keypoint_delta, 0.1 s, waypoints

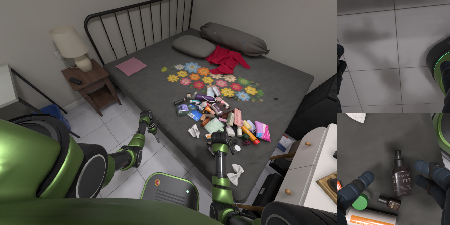R 373 834 239, 11 97 -20, -89 1 -45, 55, tips 0 -36 145, 12 35 147, -12 36 147. L -128 954 426, 1 100 5, 53 3 -84, 126, tips 0 75 145, 12 -74 147, -12 -74 147. Base. Camera 947, 0 82 57, 100 0 0

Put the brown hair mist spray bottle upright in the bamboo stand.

R486508506494502505505501503t500500500i500500500m500499500 L500500500500499499500499499 B500500499
